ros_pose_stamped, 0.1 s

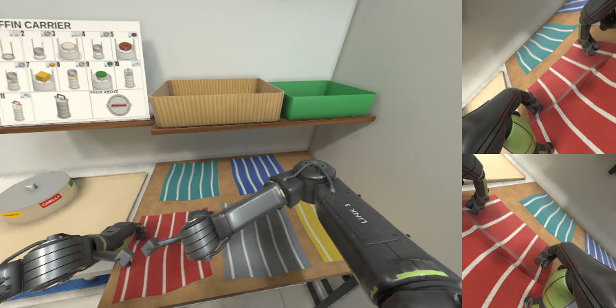R 380 52 795, 2 0 -100, 99 11 2, 58, tips 14 10 124, 24 83 125, 6 83 125, -10 41 66, -21 39 59. L 370 244 795, 1 1 -100, -99 15 -1, 58, tips 15 -10 124, 23 -83 125, 6 -83 125, -10 -41 66, -21 -39 59. Base. Head -9 34. Camera 107 -12 1296, 82 -12 -57, -15 -99 0
right_pose: {position: {x: 0.3795, y: 0.0517, z: 0.7953}, orientation: {x: 0.665, y: 0.746, z: 0.005, w: 0.008}}
right_gripper: {position: 0.0578}
right_thumb: {thumb_x: 0.0144, thumb_y: 0.0102, thumb_z: 0.1245}
right_index: {index_x: 0.0240, index_y: 0.0829, index_z: 0.1253}
right_middle: {middle_x: 0.0061, middle_y: 0.0830, middle_z: 0.1249}
right_ring: {ring_x: -0.0099, ring_y: 0.0407, ring_z: 0.0663}
right_little: {little_x: -0.0213, little_y: 0.0387, little_z: 0.0593}
left_pose: {position: {x: 0.3700, y: 0.2444, z: 0.7948}, orientation: {x: -0.650, y: 0.759, z: -0.002, w: 0.007}}
left_gripper: {position: 0.0581}
left_thumb: {thumb_x: 0.0147, thumb_y: -0.0100, thumb_z: 0.1242}
left_index: {index_x: 0.0235, index_y: -0.0831, index_z: 0.1254}
left_middle: {middle_x: 0.0063, middle_y: -0.0832, middle_z: 0.1253}
left_ring: {ring_x: -0.0095, ring_y: -0.0406, ring_z: 0.0660}
left_little: {little_x: -0.0211, little_y: -0.0388, little_z: 0.0594}
base: {forward: 0.0000, left: 0.0000, turn_left: 0.000}
head: {pan: -0.150, tilt: 0.602}

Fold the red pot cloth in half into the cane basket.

right_pose: {position: {x: 0.3787, y: 0.0507, z: 0.7914}, orientation: {x: 0.666, y: 0.746, z: 0.006, w: 0.011}}
right_gripper: {position: 0.0527}
right_thumb: {thumb_x: 0.0155, thumb_y: 0.0138, thumb_z: 0.1245}
right_index: {index_x: 0.0240, index_y: 0.0789, index_z: 0.1253}
right_middle: {middle_x: 0.0061, middle_y: 0.0795, middle_z: 0.1249}
right_ring: {ring_x: -0.0099, ring_y: 0.0407, ring_z: 0.0657}
right_little: {little_x: -0.0210, little_y: 0.0386, little_z: 0.0592}
left_pose: {position: {x: 0.3692, y: 0.2444, z: 0.7918}, orientation: {x: -0.650, y: 0.760, z: -0.001, w: 0.005}}
left_gripper: {position: 0.0525}
left_thumb: {thumb_x: 0.0152, thumb_y: -0.0145, thumb_z: 0.1242}
left_index: {index_x: 0.0235, index_y: -0.0796, index_z: 0.1254}
left_middle: {middle_x: 0.0063, middle_y: -0.0797, middle_z: 0.1253}
left_ring: {ring_x: -0.0096, ring_y: -0.0407, ring_z: 0.0661}
left_little: {little_x: -0.0210, little_y: -0.0387, little_z: 0.0594}
base: {forward: -0.0001, left: 0.0000, turn_left: 0.000}
